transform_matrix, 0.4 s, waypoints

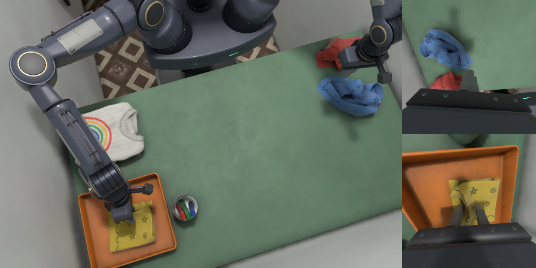R 600 -411 38, 39 -4 -92, 92 -7 40, 30. L 393 330 172, 0 0 -100, -17 -99 0, 0. Base. Camera 653 -196 984, -24 7 -97, 29 96 0
right matrix: 0.079 0.916 0.394 0.600 0.997 -0.071 -0.035 -0.411 -0.004 0.395 -0.919 0.038; gripper: 0.030
left matrix: 0.986 -0.166 0.000 0.393 -0.166 -0.986 -0.004 0.330 0.000 0.004 -1.000 0.172; gripper: 0.000
base: 0.000 0.000 0.000

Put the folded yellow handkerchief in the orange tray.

right matrix: 0.080 0.975 0.208 0.572 0.997 -0.078 -0.019 -0.399 -0.003 0.209 -0.978 0.131
left matrix: 0.986 -0.166 0.000 0.393 -0.166 -0.986 -0.005 0.330 0.001 0.005 -1.000 0.172; gripper: 0.004
